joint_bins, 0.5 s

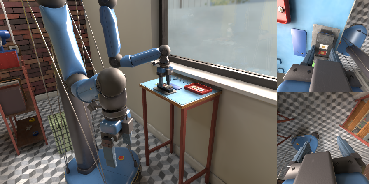R joints 32 16 98 0 -114 -32, 451 -450 111, 0 0 -100, 0 -100 0, 94. L joints 14 -4 110 0 -106 -50, 398 293 44, 1 0 -100, -59 -80 -1, 51. Torso joints 738. Base. Camera 694 -839 495, -37 84 -39, 93 38 -6

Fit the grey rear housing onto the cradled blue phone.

128 128 128 128 128 128 255 128 127 127 128 129 128 111 128 128 128 128
